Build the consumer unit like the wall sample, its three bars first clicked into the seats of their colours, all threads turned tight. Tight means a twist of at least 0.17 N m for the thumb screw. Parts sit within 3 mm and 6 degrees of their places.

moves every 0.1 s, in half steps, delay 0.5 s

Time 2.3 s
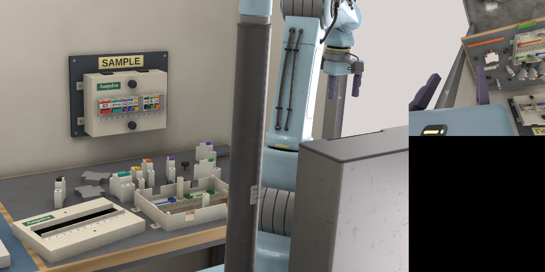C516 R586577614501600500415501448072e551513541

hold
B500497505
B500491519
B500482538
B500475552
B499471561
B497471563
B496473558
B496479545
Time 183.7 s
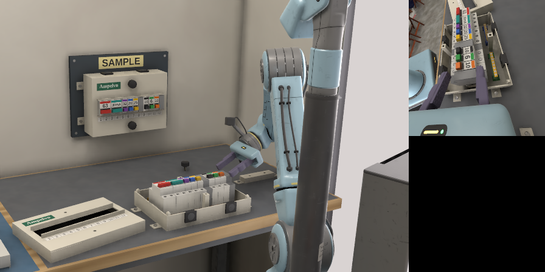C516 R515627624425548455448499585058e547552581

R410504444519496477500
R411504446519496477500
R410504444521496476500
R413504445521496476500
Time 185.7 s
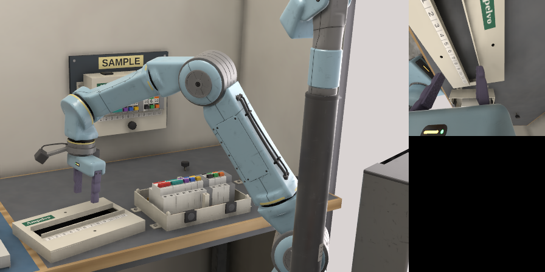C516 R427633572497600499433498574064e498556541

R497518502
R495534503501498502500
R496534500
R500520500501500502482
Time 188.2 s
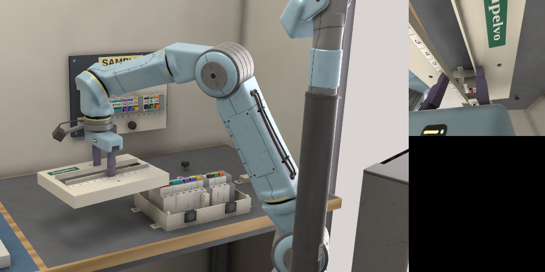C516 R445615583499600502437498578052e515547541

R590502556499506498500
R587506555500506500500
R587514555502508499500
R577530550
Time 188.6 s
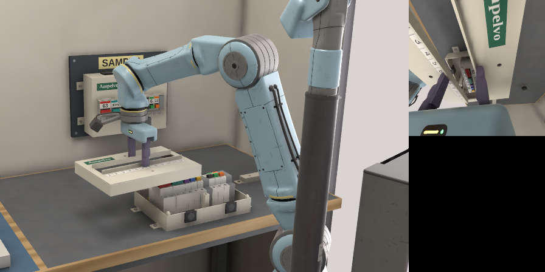C516 R465614595499600501441498581052e525543543

R564542541499506498500
R538546524
R518540510500504500500
R504526502
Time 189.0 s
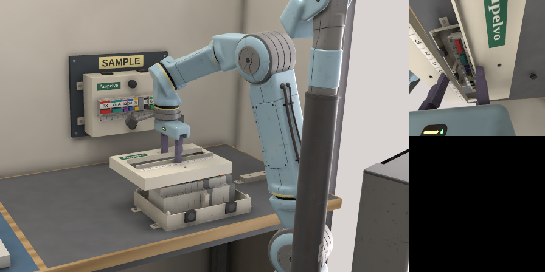C516 R484616606500600502444498583052e533541544

hold
hold
hold
hold
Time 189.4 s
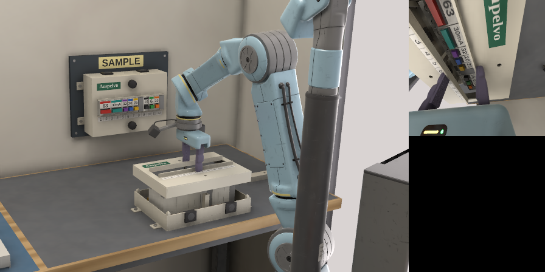C516 R494626612500600502447499585052e532542547

R499506498500498500500
R501514497
R502516499
R500514500
R500516500
R500516500
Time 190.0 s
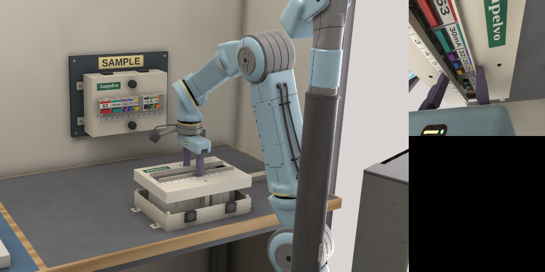C516 R494627612500600502447499585052e532542548

R500516500
R500516500
R500514500
R500508500
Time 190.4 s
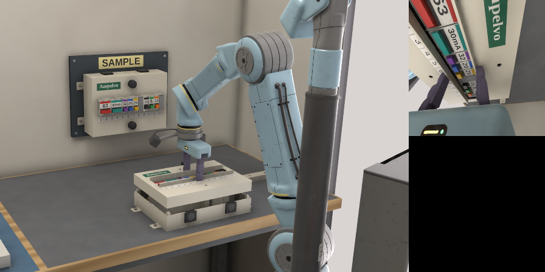C516 R494631612500600502447498585052e531542549

R499506498
hold
hold
R498504501501500497510
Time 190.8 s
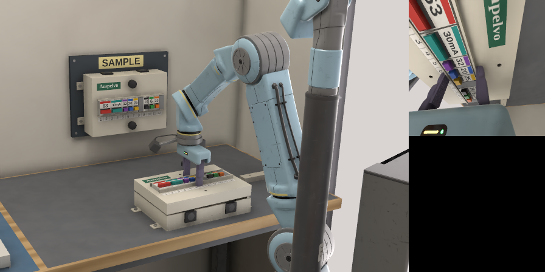C516 R494634612500600502447499585052e529543550

R497504502501498497506
hold
hold
hold
hold
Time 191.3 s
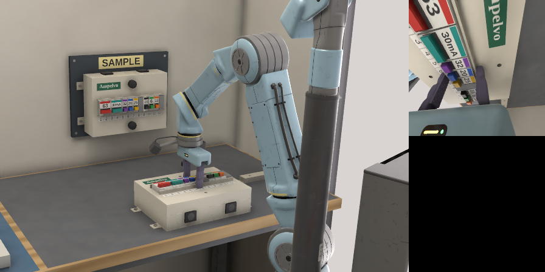C516 R494635612499600501447499585052e529543550

R500472500
R504444502500498500490
R530448515501484502477
R558474530500468500500
R585490544500454500500
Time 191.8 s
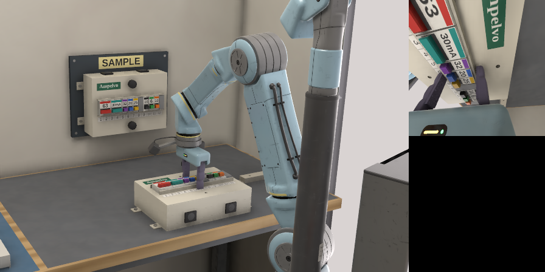C516 R494635613501600501446499584058e528543550

R602496553500444500500
R608498556500442500500
R607500554500442500500
R607502554500442500500
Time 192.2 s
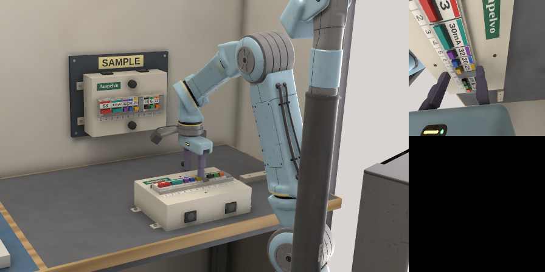C516 R498626615500600502439499580040e534542549

R607502554502440499500
R608500556502440499500
R614502557500438500500
R612510558500438500500
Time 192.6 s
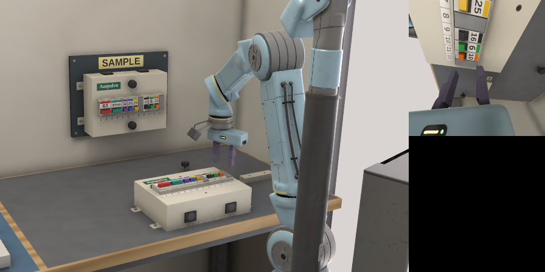C516 R520625626500600501413499549035e540542553

R611518557502438499500
R596534547502442499500
R578552540502448499500
R548556525502462499500
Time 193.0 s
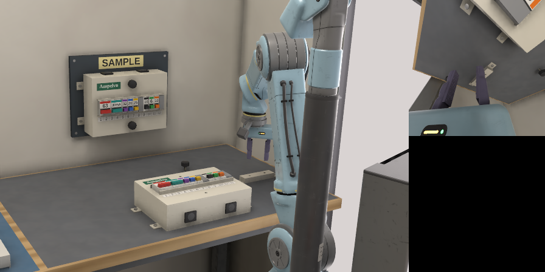C516 R541625636500600501401500512035e543543560

R521552511502476499500
R504534502502486499500
hold
hold
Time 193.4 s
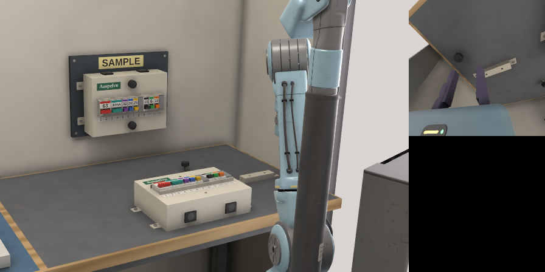C516 R565630647500600501406500467035e549548573

hold
R499514498
R500526496
R500530496
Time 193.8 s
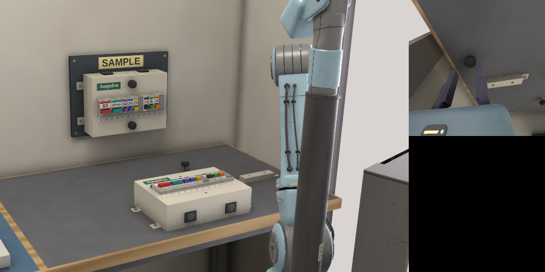C516 R572640651501600501415501447035e552551580

R501524497
R500520500
R500514500
R501506502
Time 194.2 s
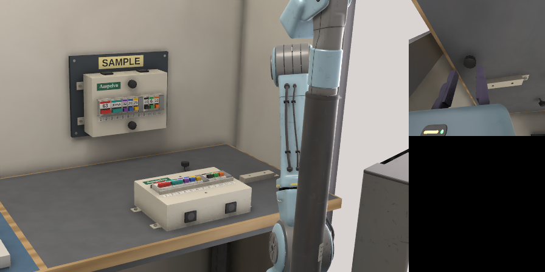C516 R572642650501600501415501448035e552552581

R504502502
hold
hold
R500498500498500501482
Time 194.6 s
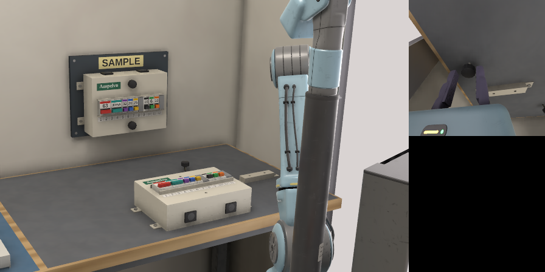C516 R572647650501600501415501448035e552553583

hold
hold
hold
hold
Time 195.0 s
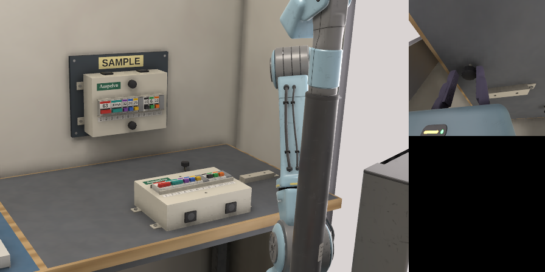C516 R572648650501600501415501448035e553553583

hold
R500502500500500500490
hold
hold
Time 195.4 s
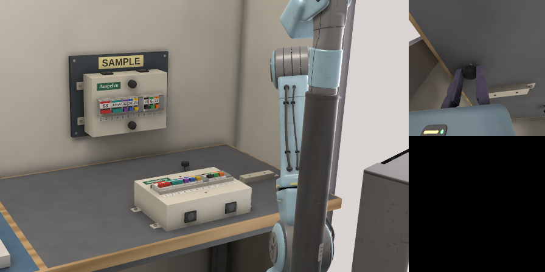C516 R572647650500600501415500448023e553553583

hold
hold
R500494500
R499482498500498500500
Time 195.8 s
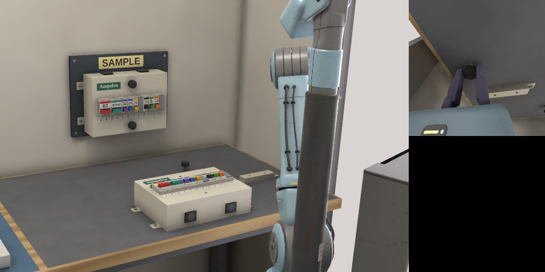C516 R572647650500600501415501448023e553553583

R495464496502484499500
R490448492500470500500
R479434480500454500500
R464426468500444500500
R449436451500440500500
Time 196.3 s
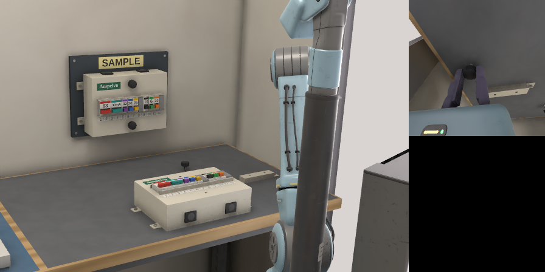C516 R572646650500600501415501447023e553553582

R438450439500436500500
R428470431500434500500
R424484429500434500500
R424494429500436500500
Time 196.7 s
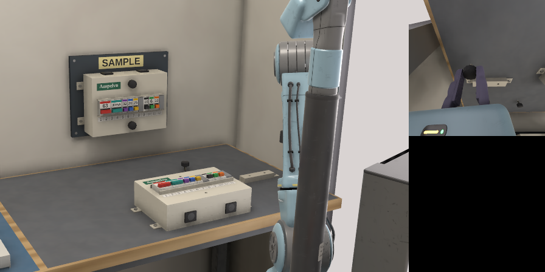C516 R568632646500600501436501424023e553547573

R426496428500436500500
R426500428498436501500
R426500428498436501500
R425500431500438500500
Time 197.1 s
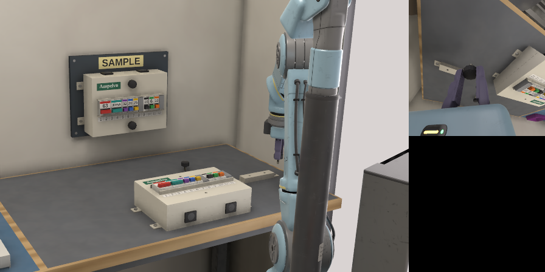C516 R552625632500600501479501402023e552541557

R424500429500436500500
R424500429500436500500
R427500429500438500500
R432504434500442500500
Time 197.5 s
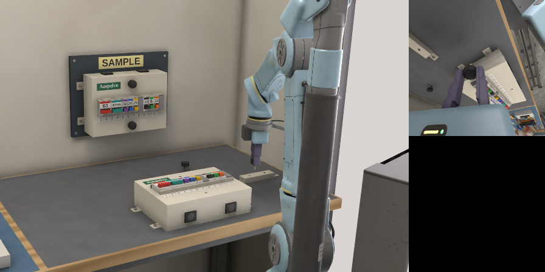C516 R538625618500600501522501402023e552539547

R440508443498448501500
R457512460498462501500
R473518474500476500500
R488514488500490500500
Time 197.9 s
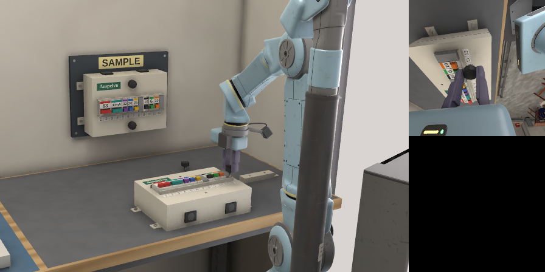C516 R519625601500600502569501428023e552537535

hold
hold
hold
hold
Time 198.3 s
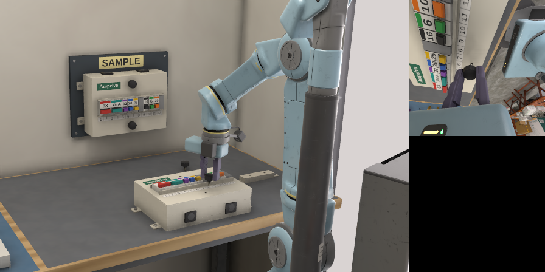C516 R509627592500600501588501452023e551537533

R498506501
R497512499
R497514499
R500512500
R500510500
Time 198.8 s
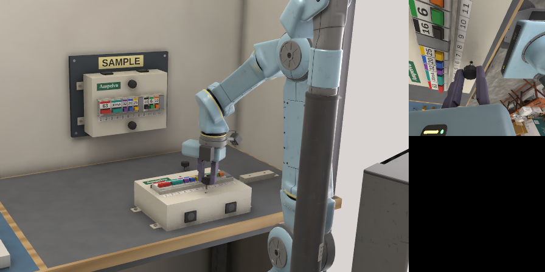C516 R509628592500600501588501453023e551537533

R500510500
R500510500
R500508500
R500504500
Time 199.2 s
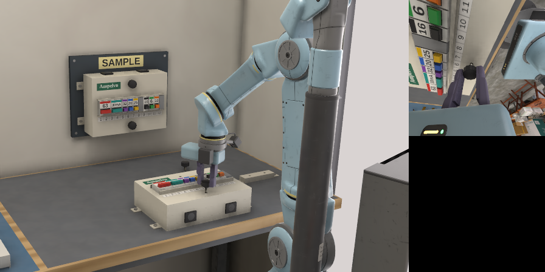C516 R509631592500600501588501453023e550538535

hold
hold
R496500498500540500506
R494500494500580500500
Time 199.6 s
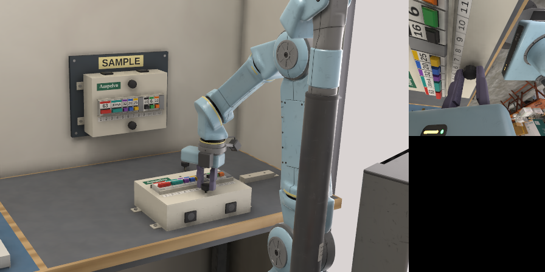C516 R508633592500600501588501452023e550538536

R491502493500594500500
R490502495500596500500
R489502497500596500500
R489502497500594500500
R488502500500596500500
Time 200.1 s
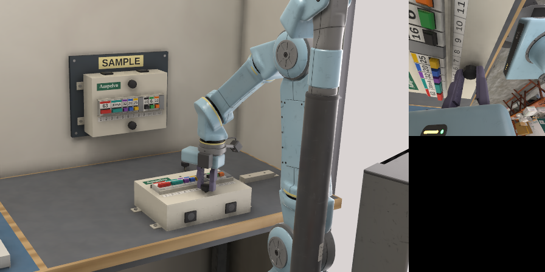C516 R508633591500600501577500436023e550538536

R488502503500598500500
R489502504500598500500
R489502504500598500500
R490502506500598500500
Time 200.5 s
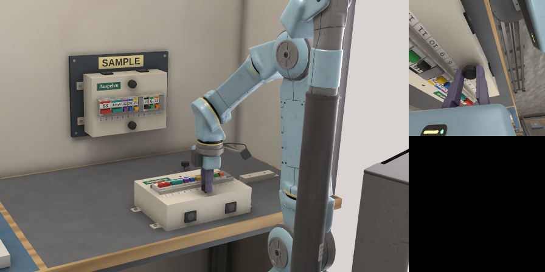C516 R507633590500600501516501401023e549538536

R491502508500598500500
R492502510500598500500
R495502510500600500500
R496502512500602500500
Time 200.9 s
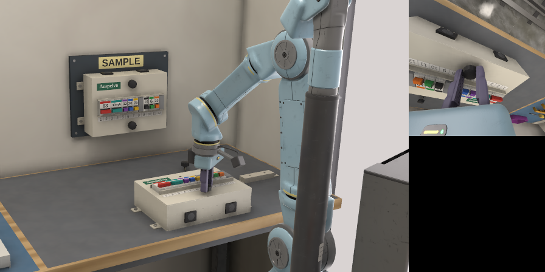C516 R504633590500600500447500415023e548538537

R498502513500602500500
R500502512500604500500
R503502512500602500500
R504502511500602500500
